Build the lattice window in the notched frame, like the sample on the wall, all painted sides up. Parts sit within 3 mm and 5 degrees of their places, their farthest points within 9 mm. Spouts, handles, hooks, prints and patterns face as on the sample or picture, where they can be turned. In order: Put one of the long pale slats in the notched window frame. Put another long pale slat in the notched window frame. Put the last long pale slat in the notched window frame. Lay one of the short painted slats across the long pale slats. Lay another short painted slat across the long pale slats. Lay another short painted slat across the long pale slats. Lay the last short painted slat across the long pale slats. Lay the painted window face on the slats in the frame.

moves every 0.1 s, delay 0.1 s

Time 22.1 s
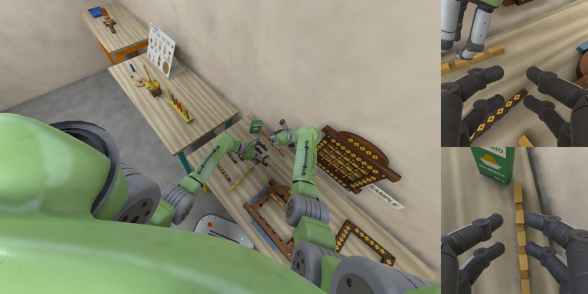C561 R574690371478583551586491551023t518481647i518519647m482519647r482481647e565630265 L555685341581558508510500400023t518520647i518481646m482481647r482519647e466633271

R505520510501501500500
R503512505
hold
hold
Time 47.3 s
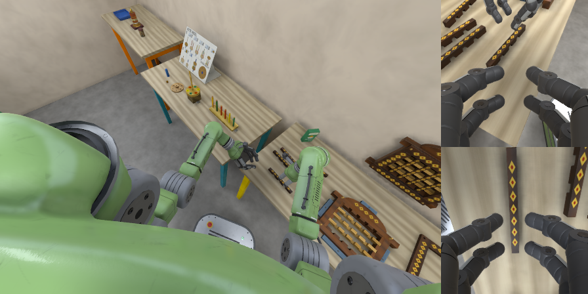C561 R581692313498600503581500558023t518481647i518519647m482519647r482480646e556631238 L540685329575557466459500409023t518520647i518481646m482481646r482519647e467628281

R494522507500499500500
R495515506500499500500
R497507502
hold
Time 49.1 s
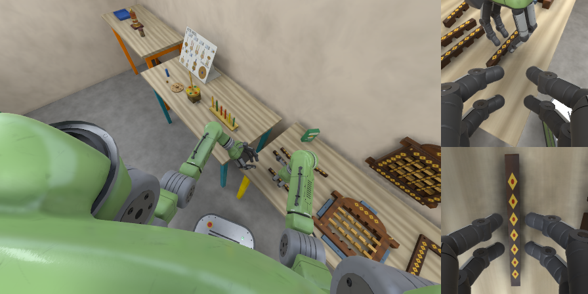C561 R579706315498600502581500559023t518481647i518519647m482519647r482480646e557635241 L540685329575557466459500409023t518520647i518481646m482481646r482519647e467628281

hold
R500500499t500503500i500497500m500497500r500502500
Rt500506500i500495500m500494500r500505500
Ri500495500
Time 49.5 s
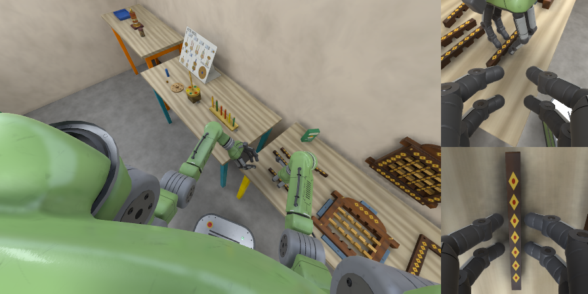C561 R579706315498600503581500559020t518482647i518518647m482518647r482481646e557635241 L540685329575557466459500409023t518520647i518481646m482481646r482519647e467628281

Rt500506500i500495500m500494500r500505500
Rt500506500i500495500m500494500r500505500
Rt500501500i500495500m500494500r500505500
Rt500502499i500497499m500497499r500501500
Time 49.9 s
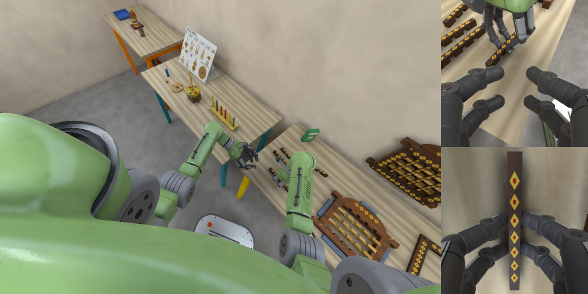C561 R579706315498600503581500559010t518488648i518514647m482513648r482486647e557635240 L540685329575557466459500409023t518520647i518481646m482481646r482519647e467628281

Rt500514494i500481491m500482491r500517492
Rt500525486i500467480m500467479r500533480
Rt500532480i500459471m500459470r500541471
Rm500460471r500540472
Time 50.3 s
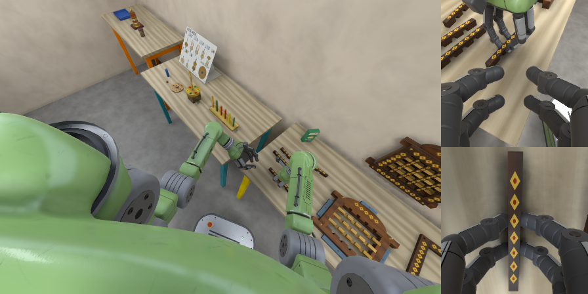C561 R579706315498600503581500559006t519490646i518512646m482510646r482488646e557635240 L540685329575557466459500409023t518520647i518481646m482481646r482519647e467628281

Rt500529482m500460472r500539474
hold
hold
R499485500
R500470499500501500500
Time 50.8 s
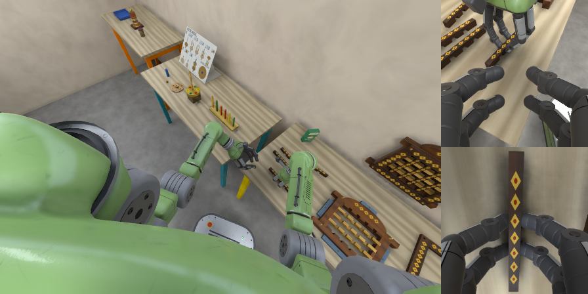C561 R579706315498600502581500559006t519490646i518512646m482510646r482488645e557635240 L540685329575557466459500409023t518520647i518481646m482481646r482519647e467628281

R506458497500504500500
R512458494500508500500e502492499
R522468491500513500500
R529483487500517500500
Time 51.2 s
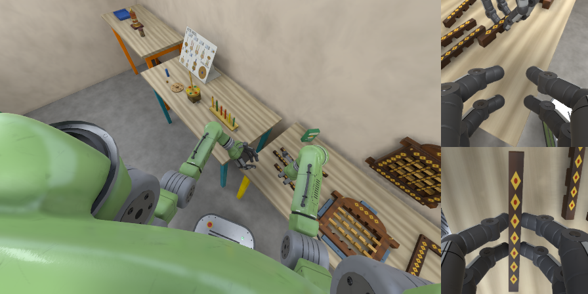C561 R584689313499600503586500550006t519490646i518512646m482510646r482488645e557631239 L540685329575557466459500409023t518520647i518481646m482481646r482519647e467628281

R533494486500519500500
R533499485499519500500
R533500484499519500500
R532500483500520499500
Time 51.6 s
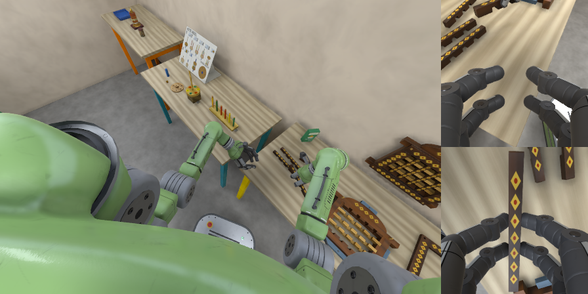C561 R595688309499600503596500529006t519490646i518512646m482510646r482488645e559630239 L540685329575557466459500409023t518520647i518481646m482481646r482519647e467628281

R531500482500520499500
R530500480500519499500
R530500479500519499500
R529500478500519499500
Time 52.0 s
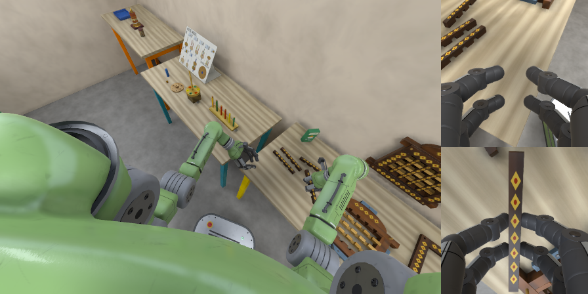C561 R609688302500600504600500502006t519490646i518512646m482510646r482488645e561629239 L540685329575557466459500409023t518520647i518481646m482481646r482519647e467628281

R528500477500519499500
R527500476500519500500
R526500475500520500500
R525500474500520499500
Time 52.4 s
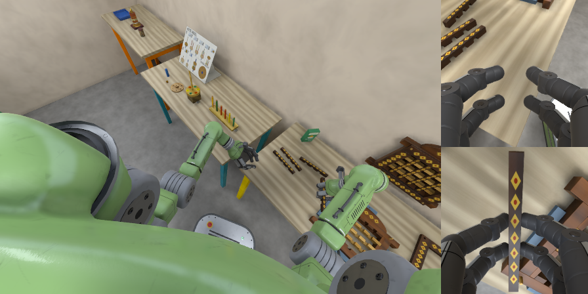C561 R622689291501600504596500471006t519490646i518512646m482510646r482488645e564629237 L539685329575557466459500409023t518520647i518481646m482481646r482519647e467628281

R524500472499519499500e505503497 Le500499501
R523501471499519499500
R522500471500519499500
R521501470500519499500
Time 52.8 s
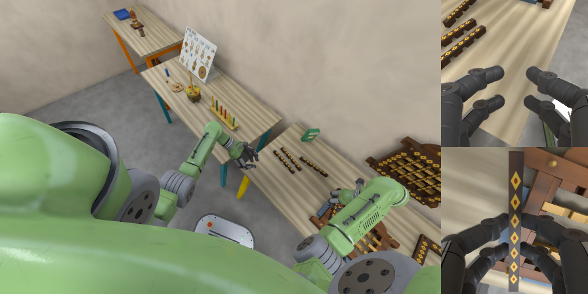C561 R631689282502600503586499449006t519490646i518512646m482510646r482488645e565629236 L539684329575557466459500409023t518520647i518481646m482481646r482519647e467627281

R521504469500519500500
R520508470499518500500
R515515477499514499500
R510521485499510499500
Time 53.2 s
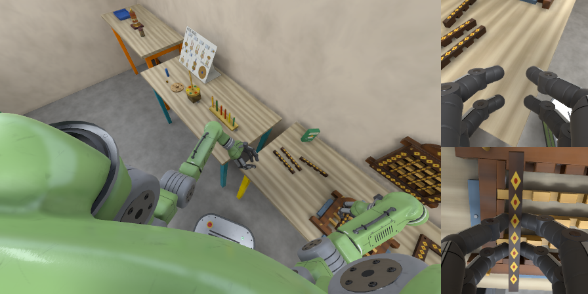C561 R640692269503600502568499427006t519490646i518512646m482510646r482488645e569629235 L539684329575557466459500409023t518520647i518481646m482481646r482519647e467627281

R504516492
R501505497500502499500
hold
hold
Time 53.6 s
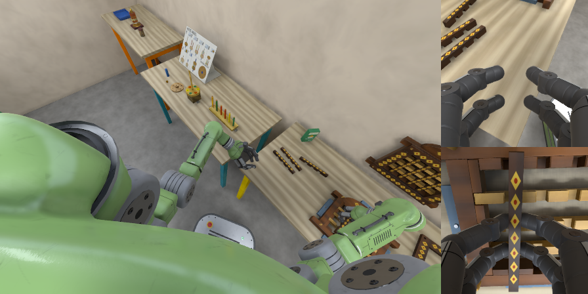C561 R641697267503600501565499424006t519490646i518512646m482510646r482488645e569630234 L539684329575557466459500409023t518520647i518481646m482481646r482519647e467627281

hold
hold
R498500500
Ri500459470
hold
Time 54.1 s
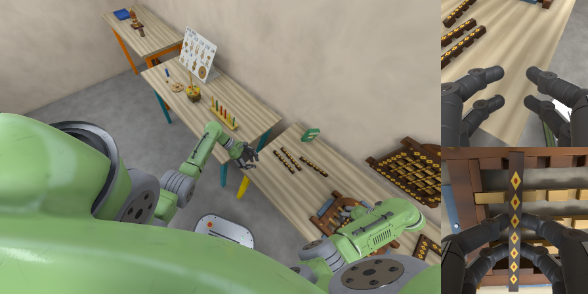C561 R641697267504600501565498424006t519490646i518512646m482510646r482488645e569630234 L539684329575557466459500409023t518520647i518481646m482481646r482519647e467627281

hold
R498500500501497499500
R497502501502495498500
R498503500502496498500
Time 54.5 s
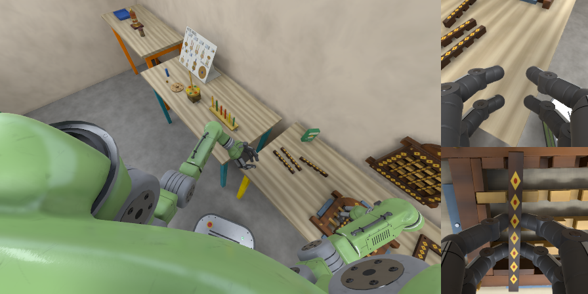C561 R641697267504600502567499426006t519490646i518512646m482510646r482488645e568631234 L539684329575557466459500409023t518520647i518481646m482481646r482519647e467627281

R499503500
R499503500501499499500
R499504500
R499503499501500499500
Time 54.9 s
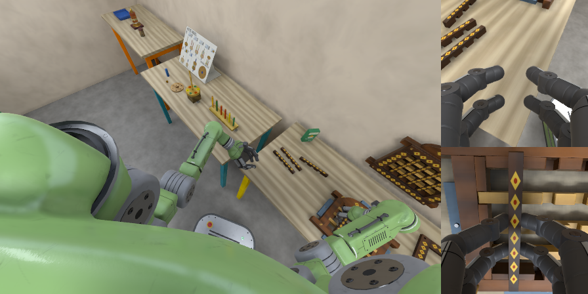C561 R640699268506600504569499428006t519490646i518512646m482510646r482488645e567632234 L539684329575557466459500409023t518520647i518481646m482481646r482519647e467627281

R499503498
R498502498500500500500
R499502499499500501500
hold
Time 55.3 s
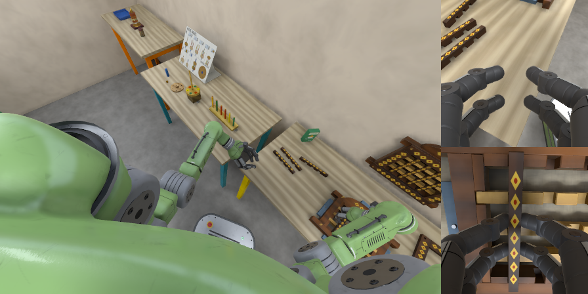C561 R640700267506600504569499427006t519490646i518512646m482510646r482488645e566632233 L540684329575557466459500409023t518520647i518481646m482481646r482519647e467627281

R500501500499500501500
R500501500499500501500
R500502500499500501500
R499501500499500501500
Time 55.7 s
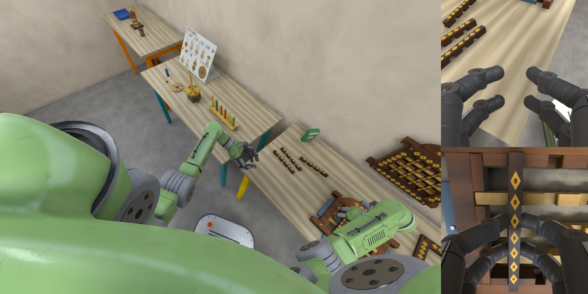C561 R641701268504600503569499427006t519490646i518512646m482510646r482488645e568632234 L539684329575557466459500409023t518520647i518481646m482481646r482519647e467627281

hold
hold
hold
R500502499e501495500 Le501494502
R500505499
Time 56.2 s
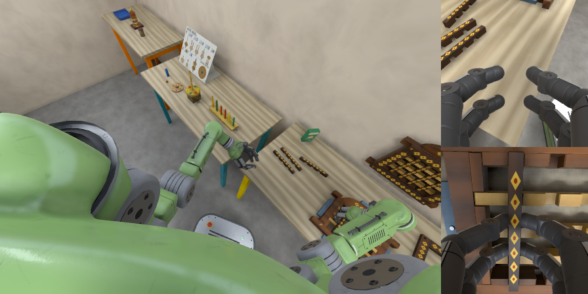C561 R640702268504600502569499427006t519490646i518512646m482510646r482488645e568632234 L539684329575557466459500409023t518520647i518481646m482481646r482519647e467627281

R499508500
R499510499
R499508499
R499510499
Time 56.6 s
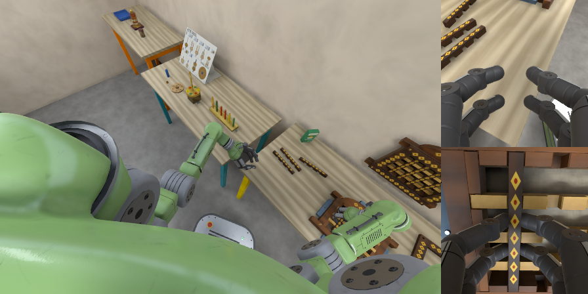C561 R641706268504600502569499427006t519490646i518512646m482510646r482488645e570632235 L540686329575557466459500409023t518520647i518481646m482481646r482519647e467627282

R499512499
R499514499i500459472
R499515499
hold
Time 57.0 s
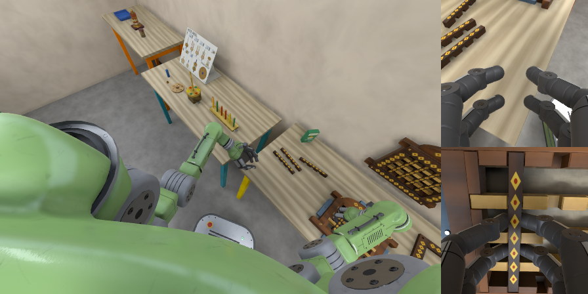C561 R642706268503600503569500427006t519490646i518512646m482510646r482488646e572632236 L540686330575557466459500409023t518520647i518481646m482481646r482519647e469627282

R498511499
R498507499
R498504500
R498501500
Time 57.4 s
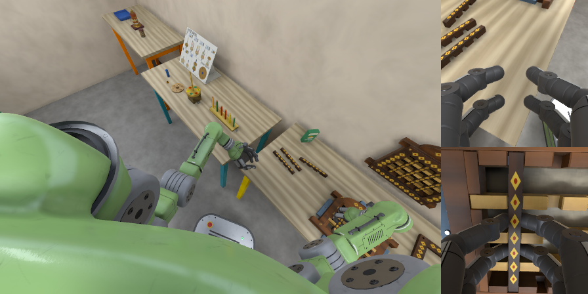C561 R641706268502600503569500427006t519490646i518512646m482510646r482488646e571632235 L540686330575557466459500409023t518520647i518481646m482481646r482519647e468627282

hold
hold
hold
Rt500516492i500477488m500477488r500522489
Rt500499500i500499500m500499500r500500501
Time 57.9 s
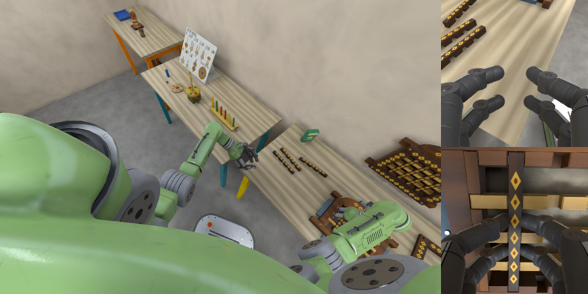C561 R641706268503600502569500427006t519490646i518512646m482510646r482488646e570632235 L540686329575557466459500409023t518520647i518481646m482481646r482519647e467627282

Ri500501500m500501500r500499500
Rt500499500i500501500m500501500r500498500
Rt500499499i500501499m500501499r500498499
Rt500498499i500501499m500502499r500497499
Rt500494500i500505500m500507500r500491500
Ri500505500r500489501
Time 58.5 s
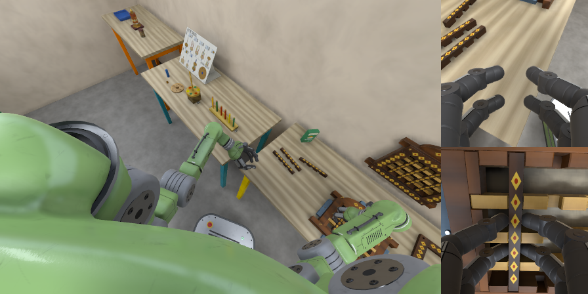C561 R641706268503600502569499427013t519487646i518515646m482514646r482487645e569632235 L540686329575557466459500409023t518520647i518481646m482481646r482519647e467627282

Rr500488501
Rt500498500i500501500m500501500r500489502
R498501500r500488502
Rr500488503
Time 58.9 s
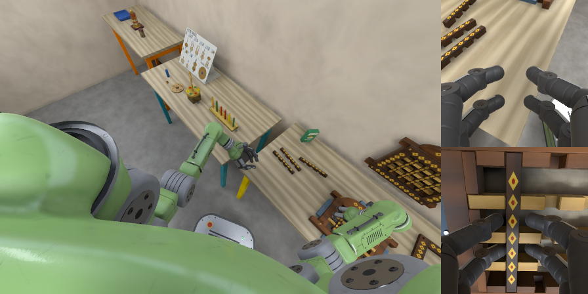C561 R641706268503600502569499427023t519481646i518520646m482519647r482483645e569632235 L539686329575557466459500409023t518520647i518481646m482481646r482519647e467627282

R497493500r500487503
R497480500
R497468504500498499500r500489502
R497461510500493500500r500500501
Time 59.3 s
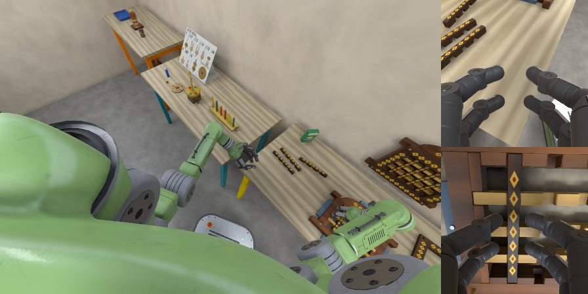C561 R640699268504600502569499428023t519480646i518519646m482519647r482471648e568631234 L539686329575557466459500409023t518520647i518481646m482481646r482519647e467627281

R496467517500488500500r500508499
R496480523500483500500r500510499
R495492527500481501500
R495497528500480501500
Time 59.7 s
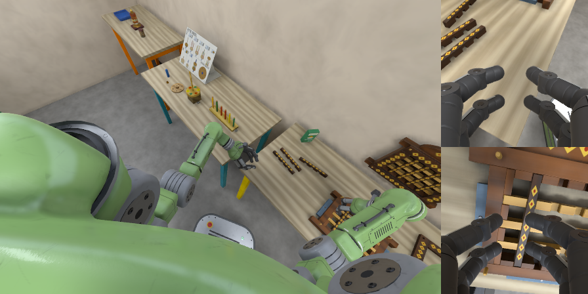C561 R639690276504600503581499442023t519480646i518519646m482519647r482478647e569628236 L540686329575557466459500409023t518520647i518481646m482481646r482519647e467627282

R495499528500480500500
R494501527500481500500
R494500527500481500500
R494500527501480500500
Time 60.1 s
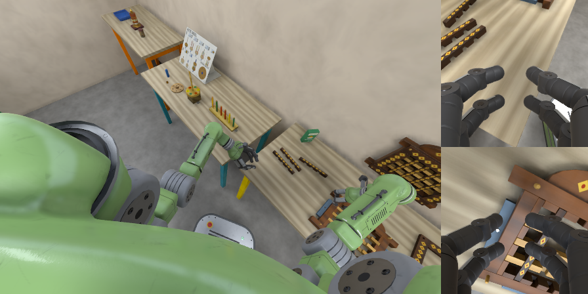C561 R637690287502600503594499466023t519480646i518519646m482519647r482480647e572628240 L539686329575557466459500409023t518520647i518481646m482481646r482519647e467627281

R495500527501480500500
R495500527501481500500
R495500528500481500500
R494500527500481500500
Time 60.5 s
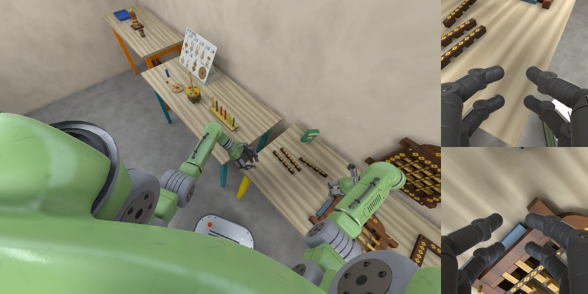C561 R635690298501600504600499493023t519480646i518519646m482519647r482480647e575627245 L539686329575557466459500409023t518520647i518481646m482481646r482519647e467627281

R494500527500480500500
R494500527500480500500
R495500527500480500500
R495500527501481500500
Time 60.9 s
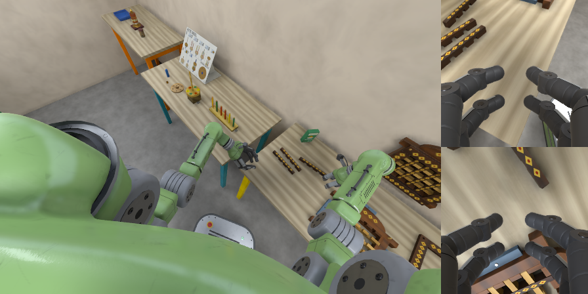C561 R632691311500600503597500525023t519480646i518519646m482519647r482480647e579625254 L539686329575557466459500409023t518520647i518481646m482481646r482519647e467627281

R495500528501481500500e508498518 Le500499501
R495500527500481500500
R495500527500480500500
R494499527500481500500
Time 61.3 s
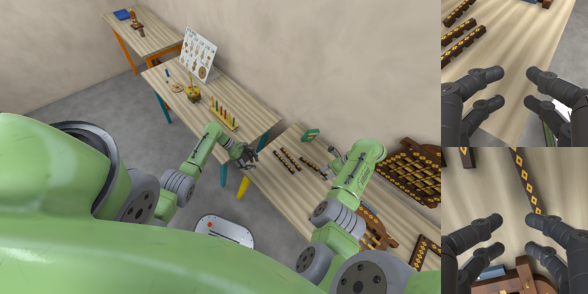C561 R630691322498600503586500550023t519480646i518519646m482519647r482480647e582623262 L539685329575557466459500409023t518520647i518481646m482481646r482519647e467626281

R494502527500481500500
R494506527501481500500
R496515522501483500500
R497524516501488500500
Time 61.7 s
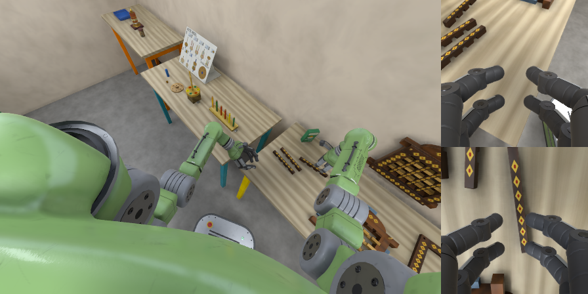C561 R628693332497600502572500569023t519480646i518519646m482519647r482480647e584620268 L539685329575557466459500409023t518520647i518481646m482481646r482519647e467626281

R498522508500494500500
R499512502500498499500
hold
hold
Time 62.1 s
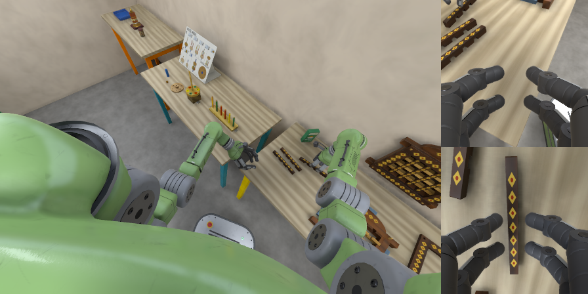C561 R628700335497600502566500575023t519480646i518519646m482519647r482480647e585619273 L539685329575557466459500409023t518520647i518481646m482481646r482519647e467626281

R499498499501500500500
hold
hold
R499506500
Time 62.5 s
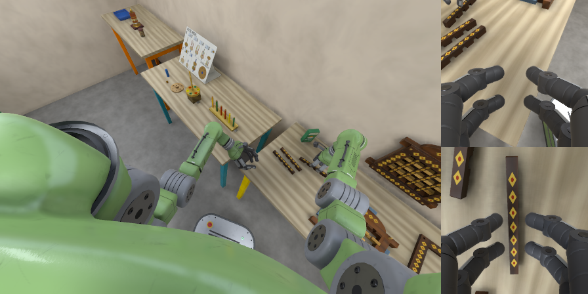C561 R628700335497600502566500575023t519480646i518519646m482519647r482480647e586619273 L539685329575557466459500409023t518520647i518481646m482481646r482519647e467626281

R498513499
R497515499500501500500
R498513499
R499508499
